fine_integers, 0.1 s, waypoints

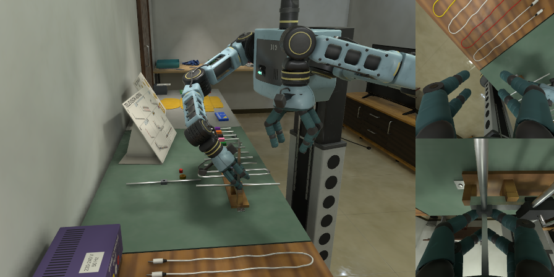R 270 120 84, -62 17 -77, -27 -96 1, 17, tips 18 -17 130, 19 16 130, -19 5 127, -19 -5 127. L 294 409 313, -2 1 -100, 56 -83 -1, 50, tips 19 33 131, 19 -33 131, -19 -33 131, -19 33 131. Base. Camera 734 1026 579, -34 -88 -33, -93 36 -1
27007,11964,8355,-28478,3959,10381,1707,1804,-1696,13016,1857,1631,13039,-1857,515,12666,-1857,-498,12659,29380,40897,31310,-29929,-9188,219,4986,1858,3312,13081,1857,-3293,13080,-1857,-3279,13109,-1857,3281,13088,0,0,0

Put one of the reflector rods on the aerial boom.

27189,11890,8360,-28360,3947,10358,2754,1789,-2326,13054,1857,2244,13091,-1857,1132,12709,-1857,-1112,12703,29505,40900,31295,-29926,-9153,182,5062,1858,3366,13093,1857,-3366,13039,-1857,-3241,13092,-1857,3239,13100,-2,-5,-1
